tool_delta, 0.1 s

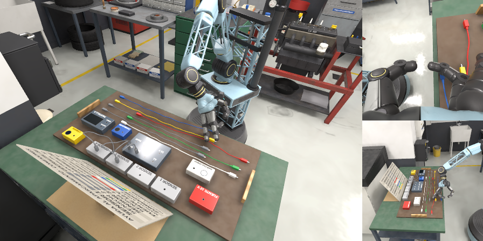R 240 642 691, 69 69 -24, -49 20 -85, 23, tips 0 -25 158, 30 124 157, 0 22 161, -30 127 154. Base. Camera 704, 3 68 73, 100 -5 0

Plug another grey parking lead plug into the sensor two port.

R501486503501500500500t500500500i500500500m500500500r500498501 B500500500
